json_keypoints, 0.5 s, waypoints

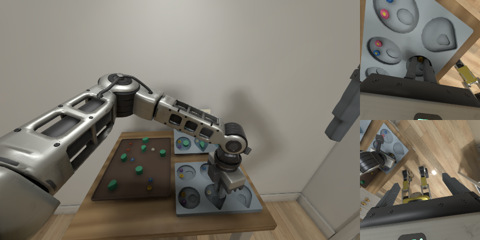R 344 -138 334, 0 0 -100, 0 -100 0, 110. L 417 45 23, 0 0 -100, -71 -70 0, 17. Base. Camera 121 40 430, 78 39 -49, 44 -90 0
{"right": {"points": [343.6, -138.0, 453.6, 343.7, -72.9, 333.7, 343.7, -202.9, 333.6]}, "left": {"points": [417.0, 44.6, 142.7, 403.8, 32.0, 22.6, 430.4, 58.1, 22.7]}, "base": [0.0, 0.0, 0.000]}

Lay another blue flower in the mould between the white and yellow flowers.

{"right": {"points": [343.9, -138.1, 453.7, 343.8, -73.0, 333.7, 343.9, -203.0, 333.7]}, "left": {"points": [406.9, 84.1, 178.2, 395.3, 70.2, 58.1, 419.0, 98.9, 58.2]}}
